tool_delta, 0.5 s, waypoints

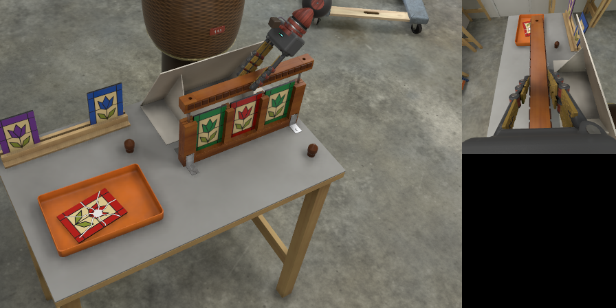R 157 1089 1244, -58 73 -36, -52 1 86, 41. Base. Camera 1354, 7 75 66, 100 -9 0

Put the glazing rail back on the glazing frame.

R487502513500500500491 B500500500
